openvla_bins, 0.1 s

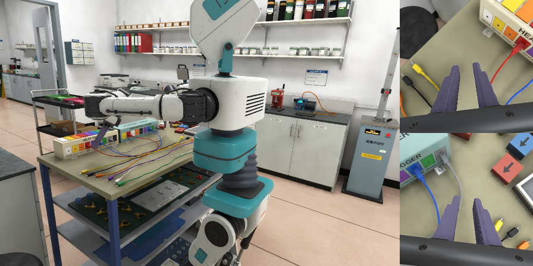R -198 -49 1526, -15 68 71, 97 -2 23, 25. L -481 53 1128, -52 85 10, -29 -28 92, 25. Base. Camera 471, 4 -96 -28

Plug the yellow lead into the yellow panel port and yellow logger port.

134 129 127 128 139 132 49 129 131 119 129 115 125 49 128 128 128
